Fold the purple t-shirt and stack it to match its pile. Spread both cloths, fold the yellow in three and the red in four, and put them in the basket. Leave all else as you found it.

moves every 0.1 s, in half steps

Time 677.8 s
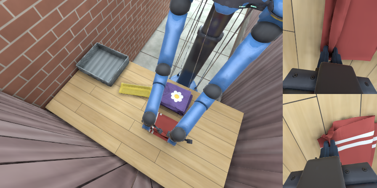C566 R500738294500600500551500586005e525674370 L538738272500600500550500586012e593673331

R498516496 L499516498
hold
L500500500
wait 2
R498502501
L500502500
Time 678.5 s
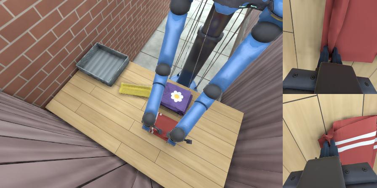C566 R500739294500600500551500586005e525673370 L538740272500600500550500586012e592673330

R499500503 L500502500500498500500
hold
hold
R498502501500498500500 L500502500
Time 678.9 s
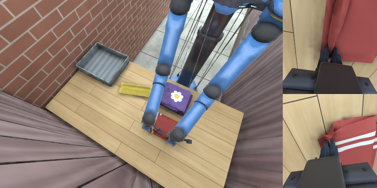C566 R500739294500600500550500586005e525673370 L538740272500600500550501587012e592673330

R498500501
R498500501 L499500498
R494502494496500502500 L495500491498500501500
R491502487495500503500 L491500484495500503500
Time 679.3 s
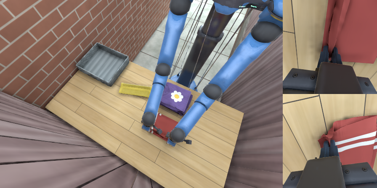C566 R499739293499600498550502587005e524673370 L537740271499600499550502587012e592672330

R489500483493500504500 L491500482493500504500
R489500483493500504500 L491502482493500504500
R491502482493500504500 L490502481493500504500
R491502482493500504500 L490500481493500504500
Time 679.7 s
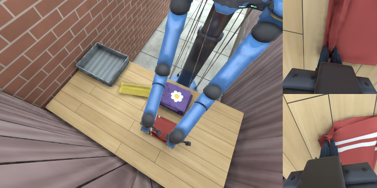C566 R497739289497600493550507586005e524672369 L535741267496600494549508587012e591671329

R489500483493500504500 L491500482493500504500
R489500483493500504500 L491502482493500504500
R491502482492500507500 L491504482493500504500
R491502482492500507500 L491504482493500504500
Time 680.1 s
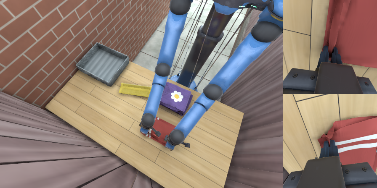C566 R495739286493599488549514586004e524671368 L533741263493599488549513586012e590669327

R491502482493500504500 L491504482493500504500
R489502483493500504500 L491504482495500503500
R493502490 L493504488496500502500
R497502495
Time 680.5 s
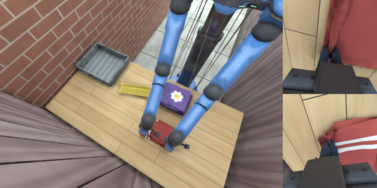C566 R493739283491598485549518585004e523670367 L531741260491599485549517586012e589666326

R499502498
hold
R500502500500500500540 L500504500500500500533
R498500496 L499502498
R496498493498500501500 L498498496497500499500
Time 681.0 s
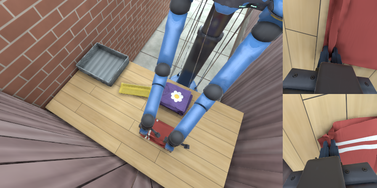C566 R493739283491598485549518585014e523669367 L531741260491598485549517586012e589666326

R495496491 L497496495
R495494491498502501500 L497494495498502501500
R496492493 L498492496496502502500
R497492495498500501500 L498492496
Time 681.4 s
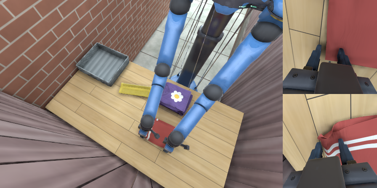C566 R492738281490598484550519585044e523668365 L530740258491598483549519585045e589667326

R497492495496500502500 L497492495498500501500
R497492495496500502515 L497488495498500501515
R497480499 L499474498498500501500
R499464503498500501500 L500460504498500501500
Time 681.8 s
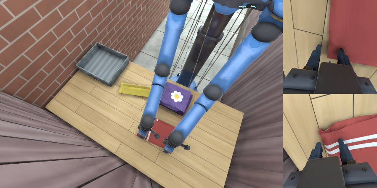C566 R491735280489598482549521585044e523668366 L530736257490598482549521585045e590667327

R501456506 L502454508496500502500
R504458512498500501500 L504454512
R514476531496500502500 L514474531498500501500
R527494554496500502500 L526492552496500502500
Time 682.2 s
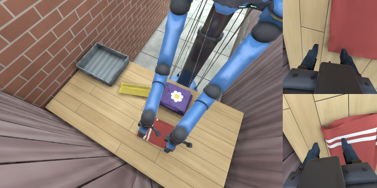C566 R493727283488597480549523584059e525675371 L531728261489597480549523584060e593674331

R532502564496500502500 L535502565496500502500
R533500566496500502500 L536500567496500502500
R533502566496500502500 L533502566496500502500
R531506563496500502500 L533508562496500502500
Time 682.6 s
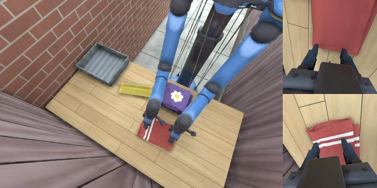C566 R500728298487596477549527583059e531688386 L539728275487596477549527583060e602688344

R528524556 L529524555
R525538546 L524538548
R514528526 L513528529
R505510509 L505510509
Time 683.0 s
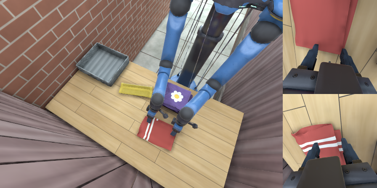C566 R505733307486596476548528583059e535694396 L544734285486596476548528583060e609694353

R500502500
hold
L500500500
R501504502 L503504505
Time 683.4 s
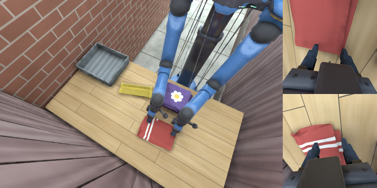C566 R505734307486596476548527583059e535694396 L544734285487596476548528583060e609694353

R502508504 L504508512
R505510504 L506508515
R504510503 L505510513501500502500
R501518502 L502518508
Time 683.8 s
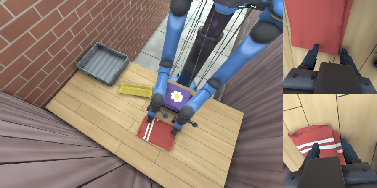C566 R506736308486596476548527583059e535695397 L545736288486596476548528583060e611695355

R500524500 L501524502
R500516500 L500516500
hold
L501500502
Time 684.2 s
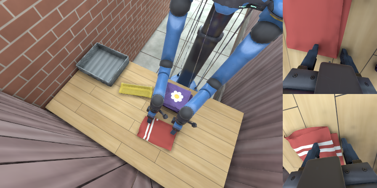C566 R506739308486596476549527583059e535695398 L545739288486596476548527583060e612696355

hold
R500500500
R500502500 L500502500
R500504500 L500504500
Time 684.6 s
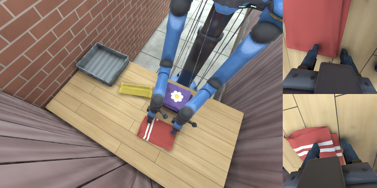C566 R506739308486596476548527583059e535695398 L545739288486596476548528583060e612696355

L500504500
R500502500 L500502500
R500504500 L500504500
hold
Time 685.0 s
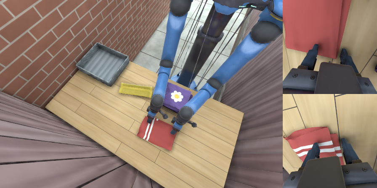C566 R506740308486596476548527583059e535695398 L545740288486596476548528583060e612696355

L500506500
R500506500
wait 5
R500504500500500500491 L500506500500500500490
hold
hold
hold
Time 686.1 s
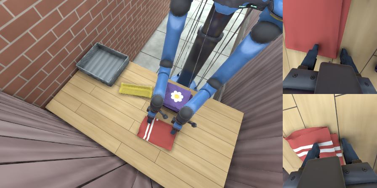C566 R506740308486596476549527583059e535695398 L545740288486596477548527583060e612696355

hold
hold
R500504500500500500490 L498504496498500501490
hold
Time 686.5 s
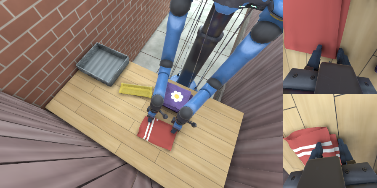C566 R506740308486596476548527583040e535695398 L545740288486596476548527583040e612696355

R500502500500500500491 L500502500500500500491
hold
R499500498500500500491 L499502498500500500490
hold
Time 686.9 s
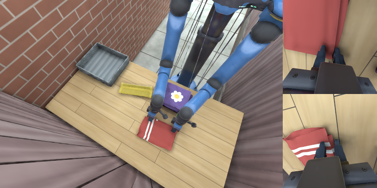C566 R506741308487596476548527583022e535695398 L545741288486596477548527583021e612696355

R500500500 L500502500
R500502500 L501506502
R500504500
R500504500 L500508500
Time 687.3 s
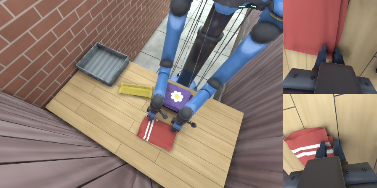C566 R506741308486596476548527583022e535695398 L545741288486596476548528583021e612696355

R500504500 L500508500500500500500
R500506500
R500506500500500500490 L500508500500500500490
R500508500500500500490 L500508500500500500490
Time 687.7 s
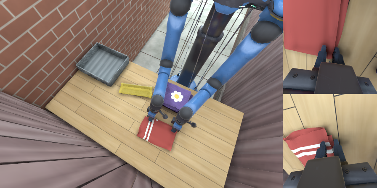C566 R506741308486596476548528583022e535695398 L545741288486596476548528583021e612696355

R500508500500500500490 L500508500502500499490
L500506500502500499493
R498504496500500500494 L500508500500500500493
R498504496500500500494 L500508500500500500493
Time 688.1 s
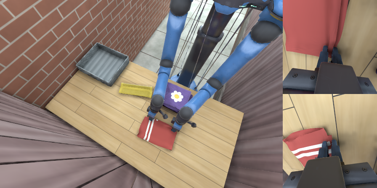C566 R506741308486596476548527583012e535695398 L545741288485596476548528583014e612696356

R498506496500500500494
L502510499501500497494
L502508499501500497494
R499506498 L502508499502500499495
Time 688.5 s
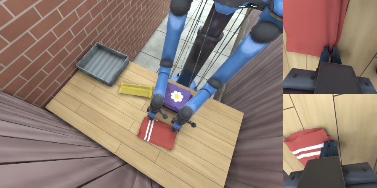C566 R506741308486596476548527583005e535695398 L545741288486596476548528583010e612696356

L502510499502500499495
R499508498 L502508499502500499495
hold
hold
R499506498 L500510500
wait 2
L502508499
R499508498
hold
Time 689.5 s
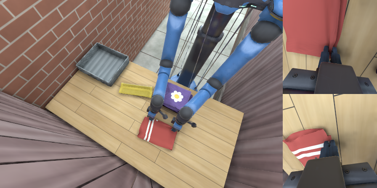C566 R506741308487596476548528583005e535695398 L545741288485596476548528583010e612696356

hold
L500510500
R498506501
hold
R499508498 L502508499
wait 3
R500508500501500502500 L500510500
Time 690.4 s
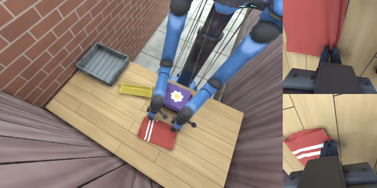C566 R506741308487596476548528583004e535695398 L545741288485596476548528583009e612696356

hold
hold
hold
L502508499
hold
hold
hold
L500510500
hold
hold
hold
L502508499
hold
hold
L500510500
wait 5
L502508499
hold
hold
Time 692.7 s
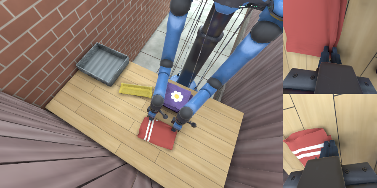C566 R506741308486596476548528583004e535695398 L545741288485596476548528583009e612696356

R498506501
R498502501502500499500 L500506500501498497500
R499500498 L500504500
R499496498502500499500 L502502499503500496500
R500490500504500498500
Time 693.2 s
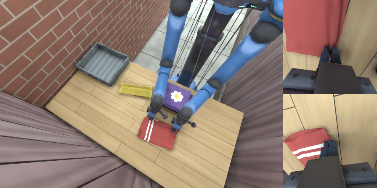C566 R506741308486596477548527583004e535695398 L545741288486596476548527583009e612696355

R500482500504500498500
R500480500504500498495 L501500502
R500482500504500498500
R500488500
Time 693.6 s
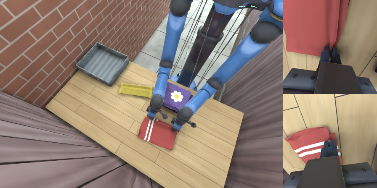C566 R506737308488597479549524584003e535694396 L545741288487596477548527583009e612696355

R500496500
hold
hold
hold
hold
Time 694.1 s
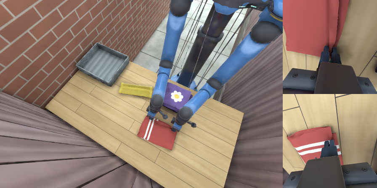C566 R506737308488597479549524584001e534694396 L545741288487596477548527583009e612696355

R504504503505500497500
R506510506511500494500
R507512508512500493500
R504510507511498494540
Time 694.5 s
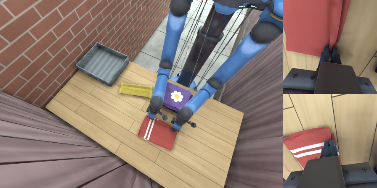C566 R507739309492599486549516585001e534693394 L545741288487596477548527583009e612696355

R502506504509498495540
R500500500507500496540
R498500496505500497540
R497500495505500497540
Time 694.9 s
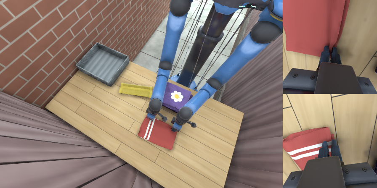C566 R507739309494599490549511586011e533691391 L545741288487596477548527583009e612696355

R497496495505500497540
R497494495503500496529
R498496496504500498500
R498496496504500498500
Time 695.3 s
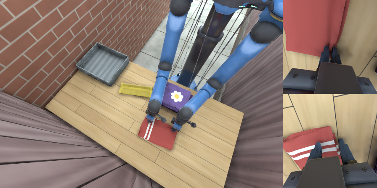C566 R506738308497600494549507587054e531689388 L545741288487596477548527583009e612696355

R499496494504500498500
R498498496505500497500
R499498498
R499498498
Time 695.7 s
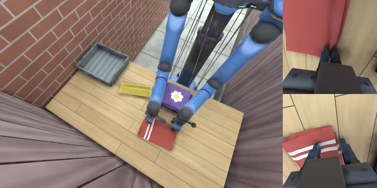C566 R506738307498600497550504587055e530688385 L545741288487596477548527583009e612696355

L500500500
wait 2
R500506500
R501514502498502501500
R503516501
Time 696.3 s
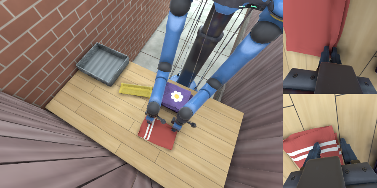C566 R506738307498600496550504587055e530688386 L545741288487596477548527583009e611695355

R502514499
R500508500
hold
R500500500
hold
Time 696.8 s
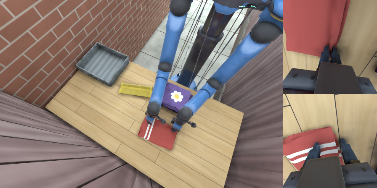C566 R506741307498600496550505586055e531688386 L545741288487596477548527583009e611695355

hold
R500502500
R500504500
hold
R500502500
R500504500
R500504500
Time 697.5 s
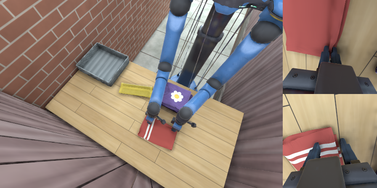C566 R506742307498600496550505586055e531688386 L545741288487596477548527583009e611695355

hold
R500506500500500500500
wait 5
R501506502502500499492
hold
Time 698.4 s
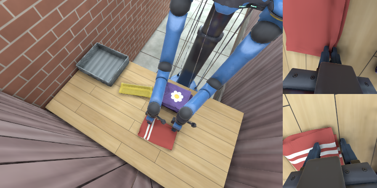C566 R506742307497600495550506586055e531688386 L545741288487596477548527583009e611695355

hold
hold
hold
hold
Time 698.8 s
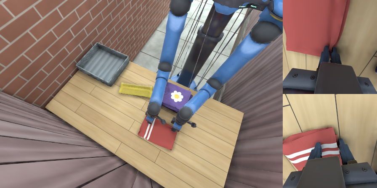C566 R506742307497600495550506586047e531688386 L545741288487596477548527583009e611695355

R501506502502500499490
R501506502502500499490
hold
R502508504
R502508504502500499491
hold
R502506504501500497490
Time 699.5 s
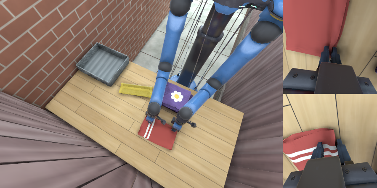C566 R506742307496600495550506586037e531688386 L545741288487596477548527583009e611695355

hold
R500508504
R500508504502500499503
R500508504504500498493
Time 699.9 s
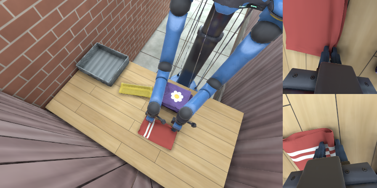C566 R506742307497600494550506586028e531688386 L545741288487596477548527583009e611695355

hold
hold
R500508504502500499504
R499508503500500500490
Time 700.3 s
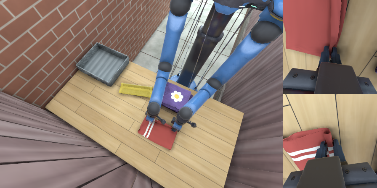C566 R506742307497600495550506586021e531688386 L545741288487596477548527583009e612695355

R502508504502500499500
R502508504502500499492
hold
hold
hold
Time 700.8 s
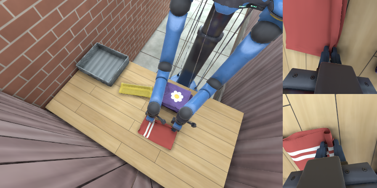C566 R506742307497600494550506586022e531688386 L545741288487596477548527583009e611695355

hold
hold
R500508504504500498493
R500508504504500498493
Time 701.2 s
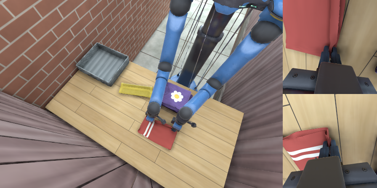C566 R506742307497600495550505586008e531688386 L545741288487596477548527583009e611695355

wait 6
R498506501
hold
R498508501
hold
hold
R498506501
hold
hold
R498508501
hold
R498506501
hold
hold
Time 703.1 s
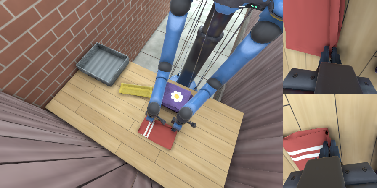C566 R506742307498600496550505586007e531688386 L545741288487596477548527583009e611695355

R498508501
hold
R498506501
hold
R498508501
hold
hold
R498506501
hold
R498508501
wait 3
R498506501
hold
hold
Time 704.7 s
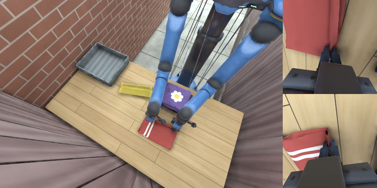C566 R506742307498600496550505586007e531688386 L545741288487596477548527583009e611695355

R498508501
hold
hold
R498506501
hold
hold
hold
R498508501
hold
R498506501
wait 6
R498504501
R498502501 L499500498
R498500501 L499498498
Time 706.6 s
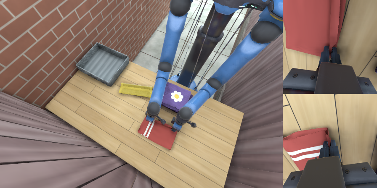C566 R506741307498600496550505586007e531688386 L545741288487596477548527583009e611695355

R500496500 L499496498502500499500
R499484498497500504495 L498486496504500498500
R498472496496500505500 L497474495505500497500
R497468499495500503500 L496468493505500497500
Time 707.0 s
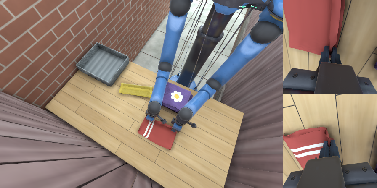C566 R506737307496600494550508586006e531688386 L545737287488597480549524584009e610694353

R497468499495500503500 L496470493505500497500
R499470498495500503500 L496470493505500497500
R498468496495500503500 L496470493505500497500
R498468496495500503500 L496470493505500497500
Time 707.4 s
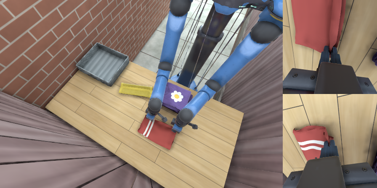C566 R505730306494599489550512586003e531689387 L544730286490598483549519585009e606692349

R499470498496500502500 L496472493505500497500
R500482500498500501500 L498482496
hold
hold
hold
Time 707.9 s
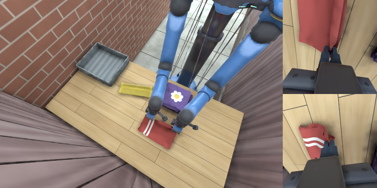C566 R505727306493599488550514586003e531689387 L543727285491599485549517585009e604690347

R496480497495500503500 L498480496498500501500
R494458497491500505500 L494460494495500503500
R494450497491500505500 L492450493495500503500
R493452495493500504500 L492450493495500503500
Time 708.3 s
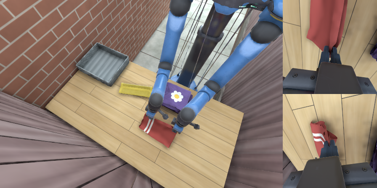C566 R504720305491598483549519585003e531689387 L542720284490598483549520585009e603689346

R493452495493500504500 L491450491495500503500
R493456495493500504500 L492458493494500501500
R496474497495500503500 L495474496
hold
